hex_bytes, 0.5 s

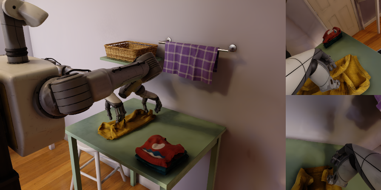R 54 612 1319, 6 100 7, 98 -7 16, 38, tips 14 23 134, 25 77 135, 7 78 136, -11 78 131. L -153 596 1166, 2 100 -1, -80 2 60, 38, tips 14 -23 134, 25 -78 135, 7 -78 136, -11 -78 131. Base. Camera 662, 0 36 93, 100 0 0

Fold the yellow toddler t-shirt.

7357F372082F7FB3D1A0B8008008008008008008008008008008008008548E176E7CD7FD7D0A18800800800800800800800800800800800800800800800
